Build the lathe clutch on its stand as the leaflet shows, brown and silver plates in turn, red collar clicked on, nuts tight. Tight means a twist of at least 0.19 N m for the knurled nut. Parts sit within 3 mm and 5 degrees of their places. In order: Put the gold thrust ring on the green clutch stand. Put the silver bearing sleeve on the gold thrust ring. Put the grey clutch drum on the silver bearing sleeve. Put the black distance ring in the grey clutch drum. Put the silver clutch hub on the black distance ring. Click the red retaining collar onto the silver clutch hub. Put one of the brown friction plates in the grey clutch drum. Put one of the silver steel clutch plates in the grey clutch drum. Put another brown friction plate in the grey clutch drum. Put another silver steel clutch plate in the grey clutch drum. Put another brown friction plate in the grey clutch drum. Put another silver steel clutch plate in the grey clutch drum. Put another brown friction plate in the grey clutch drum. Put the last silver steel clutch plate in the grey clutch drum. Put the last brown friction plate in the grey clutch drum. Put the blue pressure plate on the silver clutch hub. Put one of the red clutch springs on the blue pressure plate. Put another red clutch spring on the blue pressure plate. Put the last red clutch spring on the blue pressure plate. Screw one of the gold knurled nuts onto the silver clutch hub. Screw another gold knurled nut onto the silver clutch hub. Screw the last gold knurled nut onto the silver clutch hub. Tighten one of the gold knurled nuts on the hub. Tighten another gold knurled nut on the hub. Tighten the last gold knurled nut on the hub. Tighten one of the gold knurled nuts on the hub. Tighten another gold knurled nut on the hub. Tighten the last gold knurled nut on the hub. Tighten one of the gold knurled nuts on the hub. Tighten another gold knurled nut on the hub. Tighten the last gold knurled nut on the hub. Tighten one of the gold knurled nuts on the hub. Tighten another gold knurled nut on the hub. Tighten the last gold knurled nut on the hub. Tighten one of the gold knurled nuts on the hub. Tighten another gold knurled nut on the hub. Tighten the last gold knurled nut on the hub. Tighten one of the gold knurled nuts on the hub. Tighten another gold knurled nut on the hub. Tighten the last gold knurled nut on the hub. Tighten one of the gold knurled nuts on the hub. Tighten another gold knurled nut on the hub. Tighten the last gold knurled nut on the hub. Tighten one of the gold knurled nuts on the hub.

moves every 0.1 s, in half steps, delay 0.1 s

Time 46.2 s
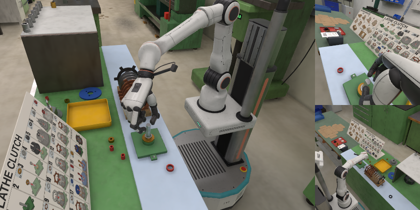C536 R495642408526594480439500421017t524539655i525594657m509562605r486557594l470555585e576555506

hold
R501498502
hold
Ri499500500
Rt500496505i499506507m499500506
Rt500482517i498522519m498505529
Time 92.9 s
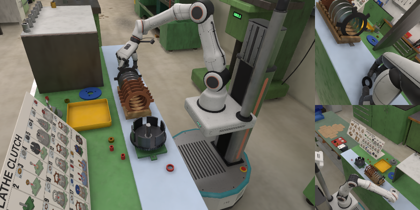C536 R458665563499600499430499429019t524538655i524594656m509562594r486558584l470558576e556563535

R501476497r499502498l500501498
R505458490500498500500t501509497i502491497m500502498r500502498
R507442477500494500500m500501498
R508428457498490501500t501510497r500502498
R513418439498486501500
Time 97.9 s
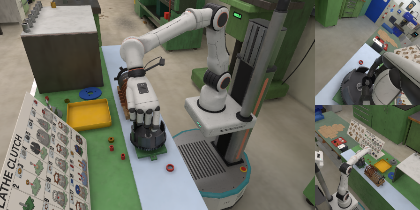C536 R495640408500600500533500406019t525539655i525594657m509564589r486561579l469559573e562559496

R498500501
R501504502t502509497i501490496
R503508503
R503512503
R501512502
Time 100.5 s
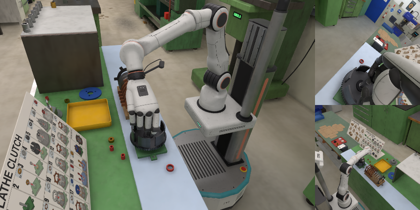C536 R495642408500600500533500406024t524535655i524598656m509562606r486558592l470555585e562560496

R486456507504510499500t499497500i499503500
R470454510505522496500t497492508i498508509
R453458512507534495500t496490516i497513519
R438468515511544494500t499487519i499513519
R429478520512552492500t502490512
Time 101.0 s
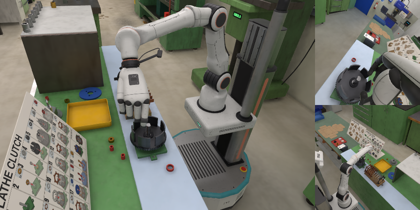C536 R487631410504600504513504401040t520525667i521611672m509562606r486557593l470555585e561560496

R423488522511556494500t501495505i500504503
R422492525511556496500t501498501
R424496526511556496500
R424500526509556497500t500498500
R427504527508554499500
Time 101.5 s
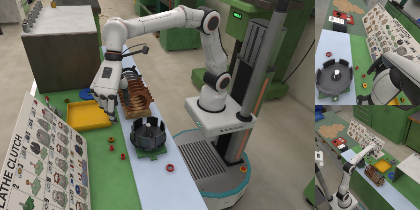C536 R466629417517598510461516409051t523517676i521617678m509562606r486557593l470555585e553563494

R428508529508554499500t499499501
R427510534507556502500
R427510534505558502500
R428512536503558503500
R426516538500556506500
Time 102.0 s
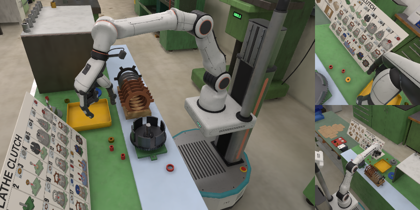C536 R446631425524597504420522444052t522516677i521617678m509562606r486557593l470555585e546567492

R429518539499556509500
R430518541497556510500
R432520541495554510500
R434520542493554511500
R436522541492554513500
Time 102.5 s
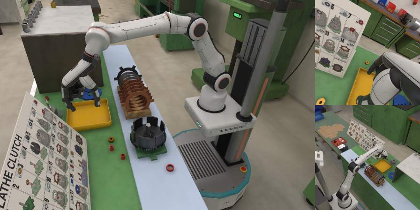C536 R425637435517598489402517492052t521516677i521617678m509562606r486557593l470555585e541570492

R440522540493550515500
R444522539491548516500
R444524539489548517500
R447526537489546517500
R449526537489542517500
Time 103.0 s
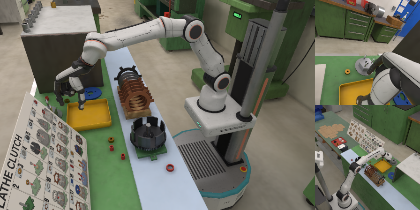C536 R407643445497597475408507538052t521516677i521617678m509562606r486557593l470555585e537572493

R451526536487542517500
R453526535487540517500
R454528531487538517500
R456528526489536517500
R459526516492528513500
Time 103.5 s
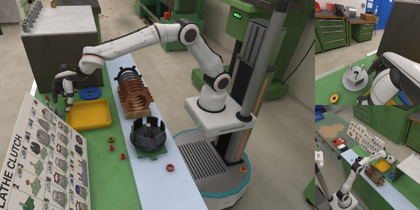C536 R392650453472591468428502569052t521516677i521617678m509562606r486557593l470555585e533576492

R463520504493520511500
R475514496
R485508493501504504500
R494500496501502502500
hold
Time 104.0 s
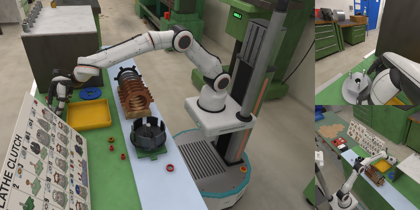C536 R384654454463587469437500578052t521516677i521617678m509562606r486557593l470555585e527582489

hold
hold
R497500499
R492502494
R483504487
R478506480
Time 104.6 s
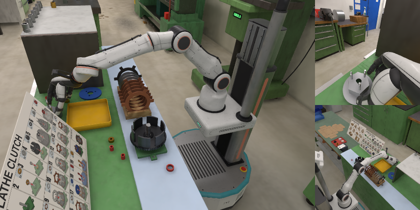C536 R383654453463587469437501578052t521516677i521617678m509562606r486557593l470555585e525583488

R479504482
R485502486
R494500494
hold
hold
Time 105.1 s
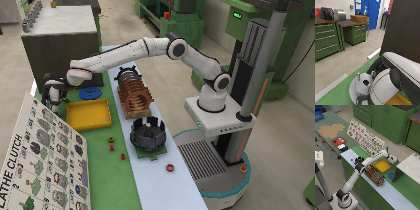C536 R378656449463588469437501578052t521516677i521617678m509562606r486557593l470555585e521590485

hold
hold
Rt500502500i500497500
Rt500504499i500495498
Rt500505498i500495497
Rt500504496i500494491
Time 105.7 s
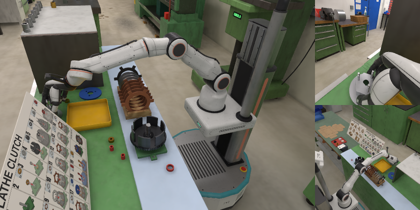C536 R378656449463587469437501578047t522519676i521613677m509562606r486557593l470555585e521589485

Rt500504494i500495491
Rt500506500i501494501m500500499
Rt501519501i502483503m500500496r500500497l500501497
Rt502532498i504472499m500499495r500500496l501500496
Rt503536495i504467494m500500495r500500496l501501496
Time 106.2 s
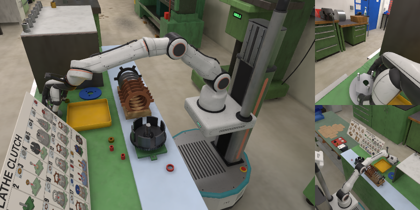C536 R378655449462587469437501578042t521522675i521609674m509562603r486558592l470556583e521589486

Rt503536493i504467491m500500495r500500496l501501496
Rm500500496r500500496
Rm500500496r500501496l500501497
Rm500500496r499501496l500501497
R500502500m500500496r499501496l500501497
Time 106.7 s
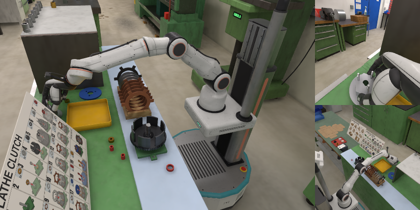C536 R378655449463587468437501578041t521523676i521609675m509562596r486558585l470557577e521589486

R500500500t504536492m500500496r499501496l500501497
R500498500
R500494500m500501497r500502498l500501498
R500492500
R500488500m500502498r500502498
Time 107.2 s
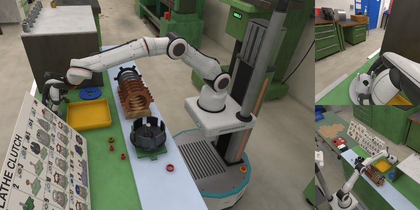C536 R378655449463587468437501578042t521523676i521609675m509562590r486560581l469559573e521589486

R500486500
R500482500
R501480502
hold
R503480503
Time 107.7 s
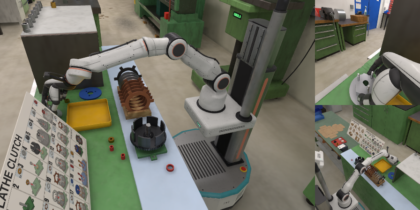C536 R378655449463588469437501578042t520523676i520609675m509564589r486561579l469559572e521590486

hold
hold
R503482501
R504478499498498501500
R511466494498492501500
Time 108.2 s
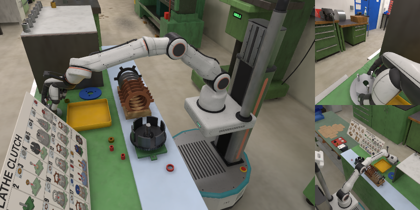C536 R378653448463587469437501578042t519523676i520609675m509564589r486561579l469559572e521589486

R519448493499488503500t507536492i505468491
R529436486496482501500t505536492
R538434481496474501500
R549440477496468501500
R560442473496464499500
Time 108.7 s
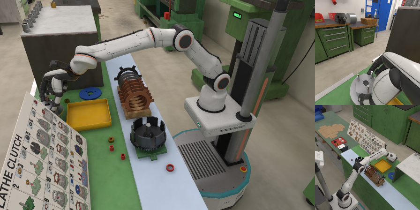C536 R385642443468586461424501565042t518523676i521609675m509564589r486561579l469559572e527581489

R573446473496462499500
R580454474498462501500
R587460476497462499500
R591464475497462499500
R593468474499462498500
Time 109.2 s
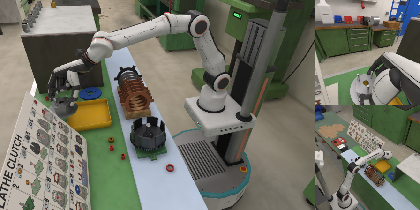C536 R406632434483586451406502535042t518523676i521609675m509564589r486561579l469559572e543567496

R595470475499462498500
R599472474497462497500
R597472475497462497500
R596474473499460498500
R596476473499460498500
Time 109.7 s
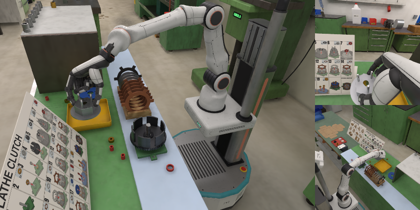C536 R433627426501586449400501500042t518523676i521609675m509564589r486561579l469559572e559559502

R595476475499462496500
R597476475498462494500
R596478473499460496500
R595480474499460496500
R593480474497460497500
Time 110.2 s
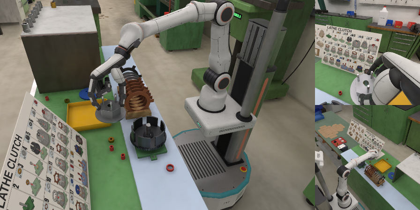C536 R460623418518587454406501465042t518523676i521609675m509564589r486561579l469559572e570556506

R593480474496460495500
R591482475498462494500
R586486479499464496500
R576492480499468496500
R562498485499474496500
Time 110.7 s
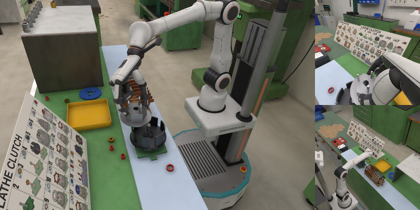C536 R485621411533587462424501435042t518523676i521609675m509564589r486561579l469559572e576555508

R545504489498480494500
R530506494498486494500
R516506499
R507504502
hold
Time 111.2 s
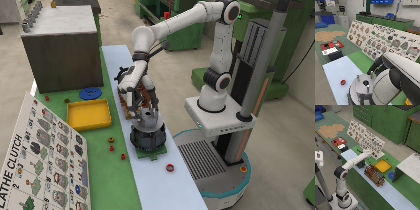C536 R494625409539586467433502426042t518523676i521609675m509564589r486561579l469559572e577555508

hold
hold
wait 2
R501494504
R501498504499502498500
R501502504499504496500
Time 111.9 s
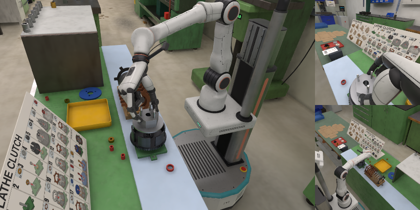C536 R494626409539586467433502426042t518523676i521609675m509564589r486561579l469559572e577555508

R501504502499506496500
R499506504
R501508504
R499514504
R499520503
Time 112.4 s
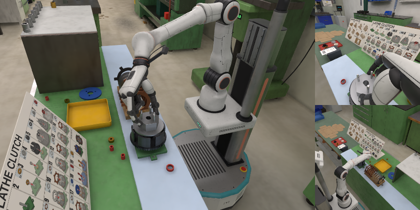C536 R495630409540585465431503428042t518523676i521609675m509564589r486561579l469559572e576555508

R499522504
R501522504
R501520504
R501516504
R499510504
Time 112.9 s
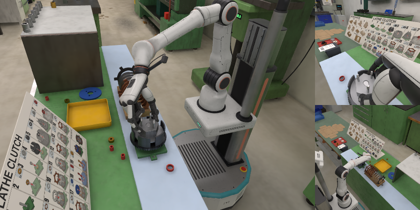C536 R495638408540585465431503428042t517523676i521609675m509564589r486561579l469559572e574556506

R499502503
hold
hold
R499490504
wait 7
R501498502t504525496i503477495
Rt501507499i501493499
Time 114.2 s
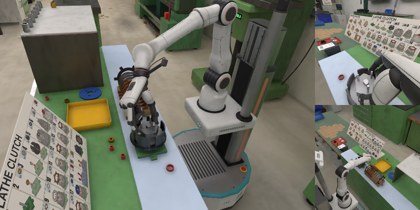C536 R494641409540585465431503428042t518523676i521609675m509564589r486561579l469559572e574556506

Rt500500501i500501501
Rt501499500i500501503
R501498504t501500500i500502503
hold
Rt499500500
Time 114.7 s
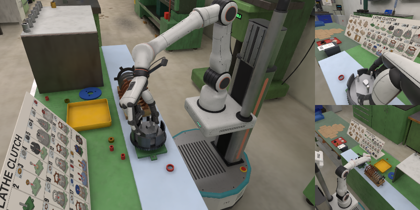C536 R494641408540585465431503428047t518520677i521612677m509564589r486561579l469559572e573556506

hold
Rt499501500
Rt500501500i500499500
hold
Rr501500500l499500500
R503494501
R503484501r499500500l501500500
R504464499r499500500l501500500
R506450494503500501500t503501498i500501500m500498517r499496514l502496512
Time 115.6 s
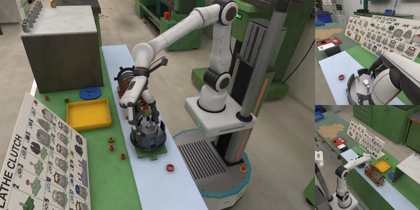C536 R495640409540585465431503428047t517520677i521612678m509564589r486561579l468559572e574556506

R516448480508498506500t504506491
R531460462517494511500t505510482r500498511
R549484439523492517500
R558512423527492524500t501502491
R562536415528492531500t501505494
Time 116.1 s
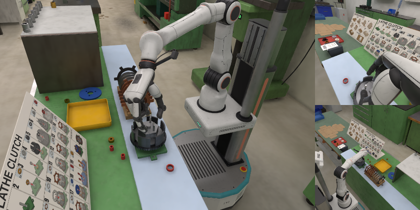C536 R501630400534591477433506426035t523531660i521613678m509562605r486557593l469555584e577555506

R560554416522490533500t501509496i500499500
R551574427517490532500t501517494i501485498m500500497r500500498l501500498
R540584444512490530500t499497499i500497495m499500500r500500501l501500500
R529578462505492521500t499494500i500496485m500500501r500500501
R518568479503494514500t499491502i501497481l500500501
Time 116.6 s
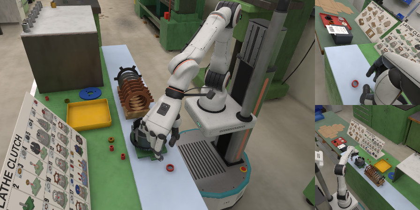C536 R513647381508600499437504422019t524543653i522603676m509562604r486557593l470555583e576557496

R508544493t500498501i502492486
R503526501i502492494
R499510504t501501500i501498499
Ri500497500
Ri500498500
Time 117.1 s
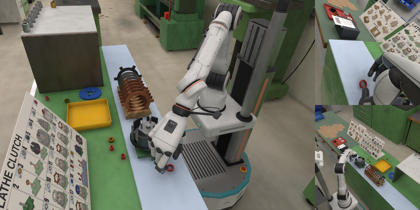C536 R515659377502600501439502421023t523534655i524596657m509562606r486557594l470555584e575558492

R501498502t500503499i500497499
Rt501511497i502490496m500500496r500501497l500501497
Rt500502499i500498499m500500499r500500499l501500500
Rt500505499i501495498m500500498r500500498l501500498
Rt500497502i499505502m500500502r500500502l500500502
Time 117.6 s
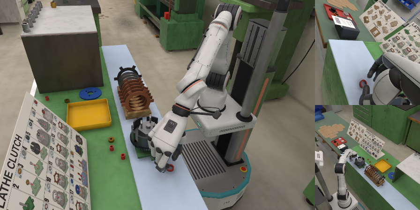C536 R515659377502600501439502421012t524542653i525589654m509562603r486557592l470556583e575558492

hold
Rt500497501
hold
hold
R501500502
R501504502
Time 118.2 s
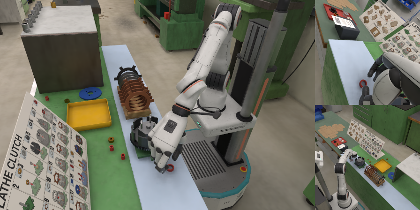C536 R515659377502600501439502421018t524539655i524594656m509562605r486557594l469556585e575558492

R501506502
R501506502
R501508502
R501508502
R501508502
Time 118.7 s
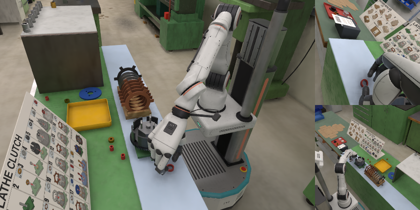C536 R515661377502600501439502421018t524539655i524594656m509562605r486557594l469556585e575558491

R501508502
R501508502
R501508502
R501508502
R501508502
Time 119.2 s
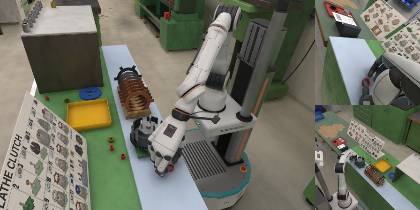C536 R515664377502600501439502421018t524539655i524594656m509562605r486557594l469556585e574558490

R501506502
R501506502
R499508503
R501510504
R501496504i500502501
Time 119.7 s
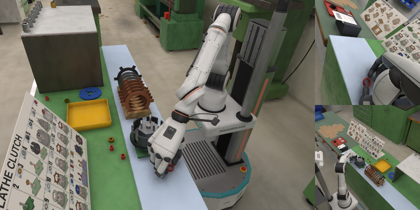C536 R515665377501600500439501421017t524539655i524593655m509562605r486557594l469556585e574559490

R501496504i499502502
hold
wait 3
Rt500505500i500496500
Rt500506500i500495500
Ri501495500
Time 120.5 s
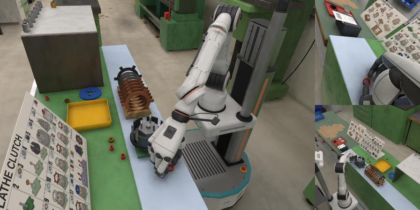C536 R515665377502600501439502421015t524541654i524593656m509562605r486557594l469556585e574558490

Ri500495500
Rt500498500i500499500r500500499
R501502502t500501498i500497498m500500497r500500497l501500497
R501504502t501504497i501495497m500500495r500500496l501501496
R501504504r500500496
R501504504t501506499i501495499m500500495r500500496l501501496
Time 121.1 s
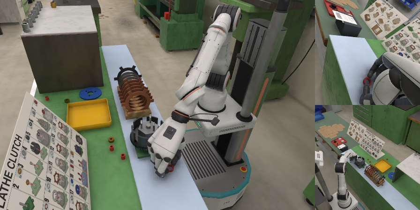C536 R515665377502600501439502421011t524543653i525589655m509562601r486557591l470556582e574559490

R501504502m500500496r500500496
R501506502m500500496r500501496l501501497
Rm500500496r500501496l500501497
Rm500500496r500501496l500501497
Rm500500496r500501496l500501497
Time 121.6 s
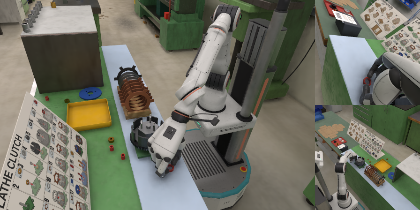C536 R515665377501600500439501421010t525543654i525588655m509562594r486558584l470558576e574559489

Rm500501496r499501496l500501497
hold
Rm500502498r499502498
R501498502500500500500
R501500502
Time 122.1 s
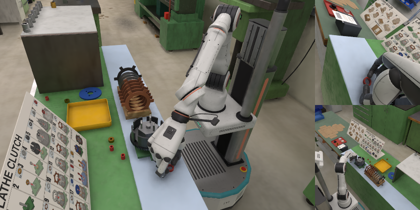C536 R515665377502600500439501421011t525543654i525588655m509564589r486560580l469559573e574559489

R501498502
R501490504
R501474502501502502500
R496452501501506502500t501506498i501494498r500501499l500500499
R489432506503514501500
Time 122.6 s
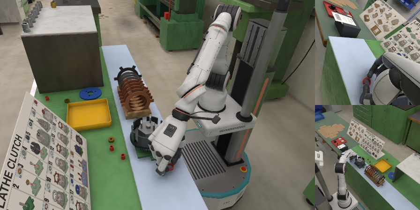C536 R515662377501600501438501422011t525544654i525588656m509564589r485560580l469559573e574558491

R479418514504526501500
R471410521505538502500
R463412534505548502500
R459418546504554501500
R458430555502556499500
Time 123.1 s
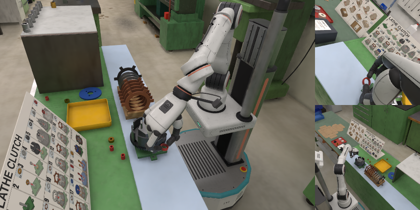C536 R508639384501600503415502447011t525544654i525588656m509564589r486561579l469559572e577557495

R460448562500556500500
R461464571501556502500
R466482573501554502500
R473502569501550502500
R480518560501542502500
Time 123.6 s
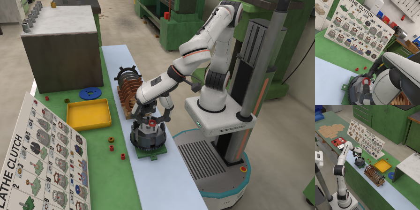C536 R498629401502600499400502497011t525544654i525588656m509564589r486561579l469559572e578556498

R486528545503530501500
R493530528503518501500
R496524514
R501524508
Rt500508497i500497501
